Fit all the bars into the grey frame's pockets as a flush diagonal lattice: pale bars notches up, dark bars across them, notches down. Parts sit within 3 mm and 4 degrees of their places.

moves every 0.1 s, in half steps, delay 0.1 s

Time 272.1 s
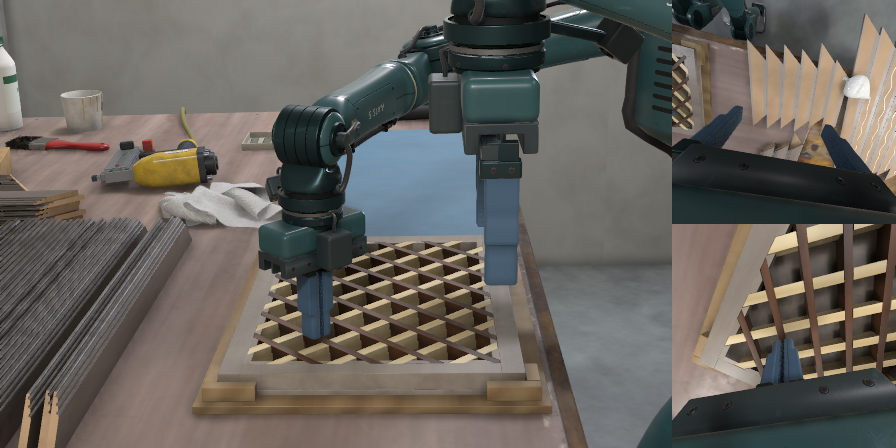C518 R491619525500600501575500566003e529558589 L526564432499600499494499400110e589533399

R500508500
R500500500498500499515
R500482500
R502452501497500500540
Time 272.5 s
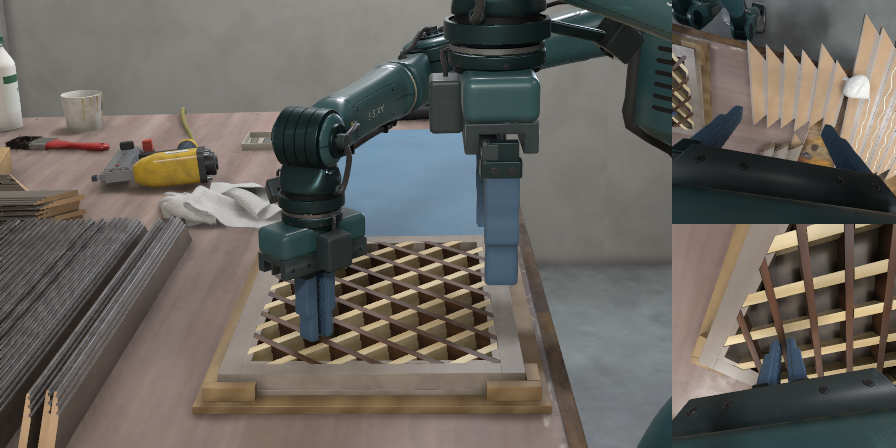C518 R491619525500600501575500566014e529559589 L526564432499600499494499400110e589533399

R502420504
R505404519
R512406544
R520416566
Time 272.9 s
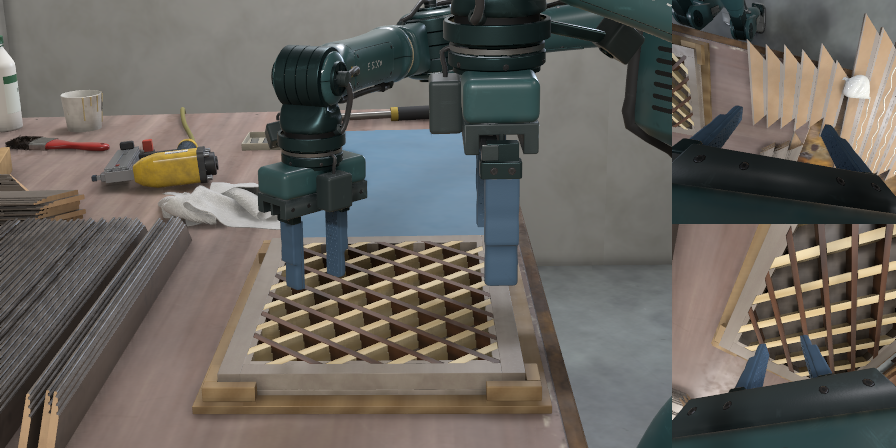C518 R492602528499600499575501566049e528551593 L526564432499600499494499400110e589533399

R525428582
R528438589
R525440592e525466587
R525442587e528460579
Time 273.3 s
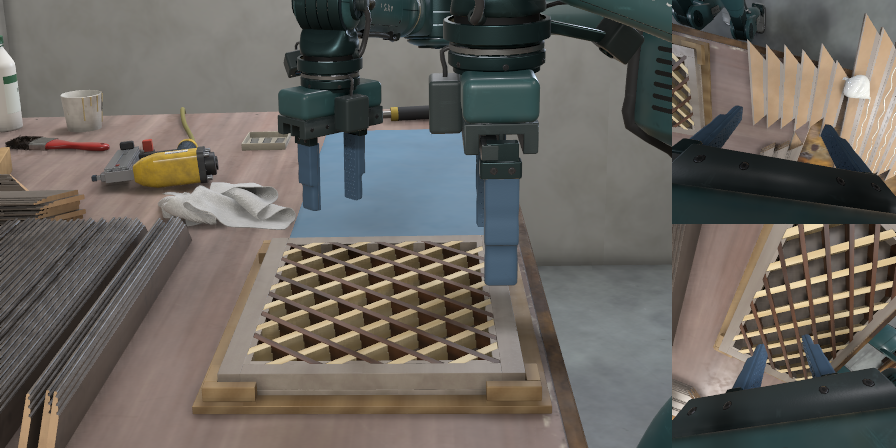C518 R497586546499600499575501566050e530544610 L526564432499600499494499400110e589533399

R522448577e529462567
R518462559e525466549
R513476540e520468533
R506486522e511480516
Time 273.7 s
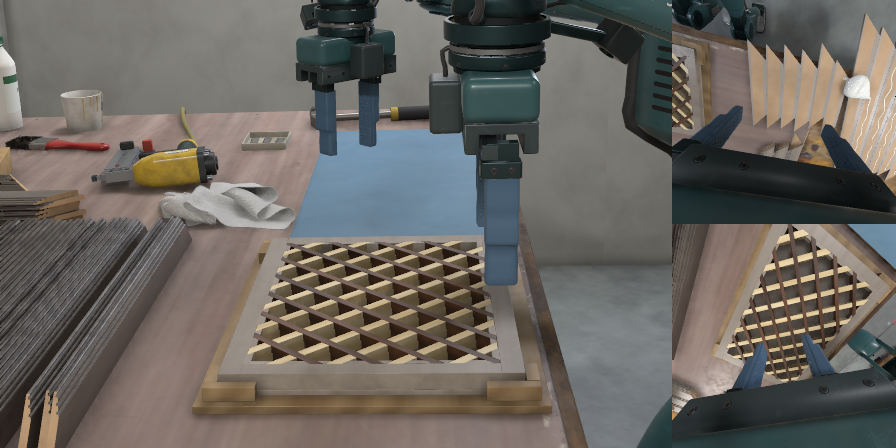C518 R501576560499600500575501566050e536536625 L526564432499600499494499400110e589533399

Re504494505
hold
hold
hold
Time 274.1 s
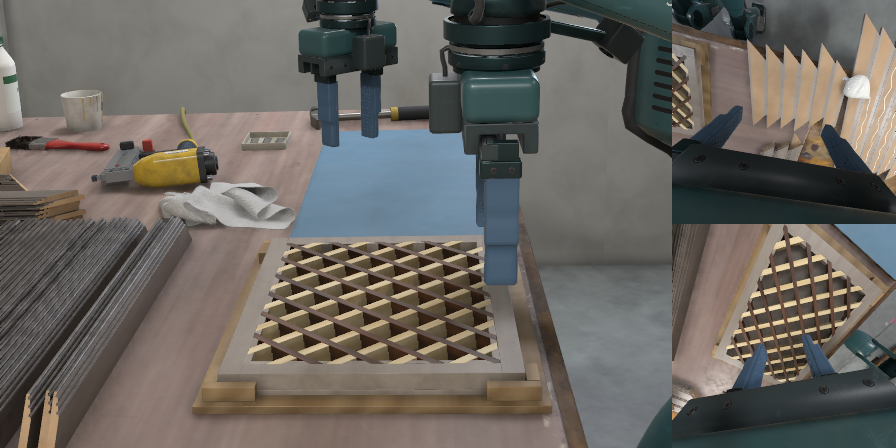C518 R502575562500600500575500566050e538534627 L526564432499600499494499400110e589533399

hold
hold
hold
hold
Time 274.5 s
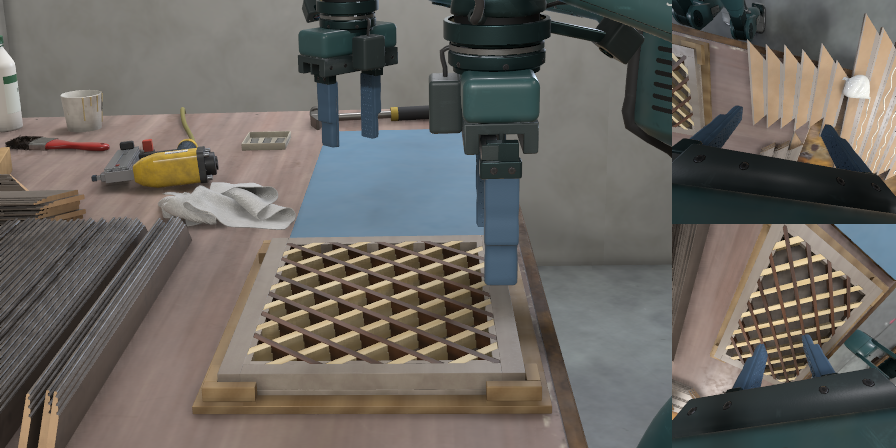C518 R502575562500600500575500566050e538534627 L526564432499600499494499400110e589533399

hold
hold
hold
hold
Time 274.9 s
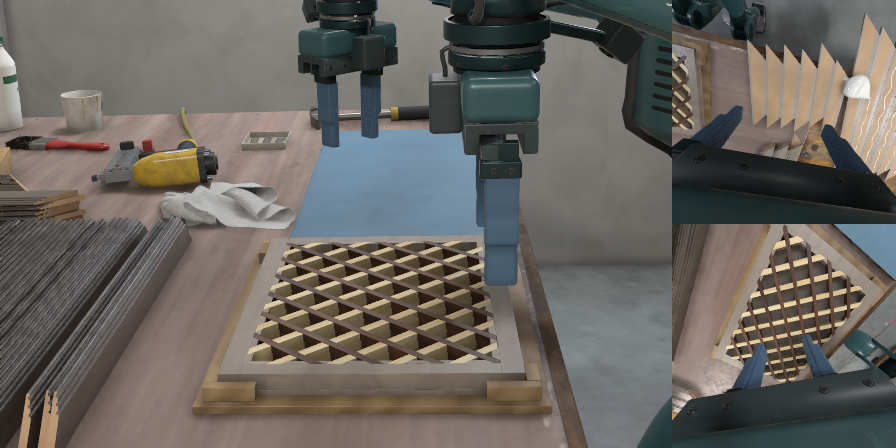C518 R502575562500600500575500566050e538534627 L526564432499600499494499400110e589533399

done
